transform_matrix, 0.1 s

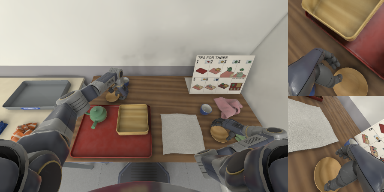R 316 -475 55, 2 1 -100, 83 56 3, 90, tips 15 -6 125, 21 100 126, 4 99 125, -12 100 121, -28 98 106. L 595 195 37, 15 55 -82, 21 80 57, 20, tips 15 -29 124, 24 -64 125, 7 -64 125, -10 -40 66, -22 -39 59. Base. Head 0 54. Camera 107 -1 730, 58 0 -82, 0 -100 0
right matrix: -0.563 0.826 0.023 0.316 0.827 0.563 0.011 -0.475 -0.003 0.025 -1.000 0.055; gripper: 0.090; thumb: 0.015 -0.006 0.125; index: 0.021 0.100 0.126; middle: 0.004 0.099 0.125; ring: -0.012 0.100 0.121; little: -0.028 0.098 0.106
left matrix: -0.965 0.214 0.150 0.595 0.261 0.796 0.546 0.195 -0.003 0.566 -0.825 0.037; gripper: 0.020; thumb: 0.015 -0.029 0.124; index: 0.024 -0.064 0.125; middle: 0.007 -0.064 0.125; ring: -0.010 -0.040 0.066; little: -0.022 -0.039 0.059
base: 0.000 0.000 0.000
head: -0.002 0.951

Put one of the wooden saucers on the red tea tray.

right matrix: -0.563 0.826 0.023 0.316 0.827 0.563 0.011 -0.475 -0.004 0.025 -1.000 0.055; gripper: 0.091; thumb: 0.015 -0.006 0.124; little: -0.028 0.100 0.105
left matrix: -0.965 0.213 0.150 0.595 0.261 0.797 0.545 0.196 -0.003 0.566 -0.825 0.036; index: 0.024 -0.065 0.125; little: -0.021 -0.039 0.060
